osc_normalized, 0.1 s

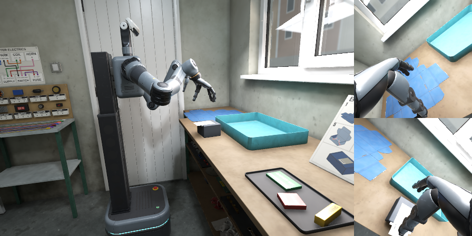R 491 -178 1015, -11 -1 -99, 99 0 -11, 96, tips 17 -13 122, 29 106 123, 6 107 125, -18 107 121. L 492 129 1050, 0 0 -100, -100 0 0, 96, tips 17 13 122, 29 -106 123, 6 -100 125, -18 -104 122. Base. Camera 124 -1329 1192, 16 96 -23, 98 -18 -6

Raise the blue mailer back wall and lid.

[0.000, 0.000, 0.000, 0.000, 0.000, 0.000, -1.00, 0.000, 0.000, 0.000, 0.000, 0.000, 0.000, 0.000, 0.000, 0.000, 0.000, 0.000, 0.000, 0.000, 0.000, 0.000, 0.000, 0.000, 0.000, -0.52, 0.000, 0.000, 0.000, 0.000, 0.006, 0.000, 0.000, 0.075, -0.115, 0.009, 0.128, -0.141, 0.000, 0.000, 0.000]
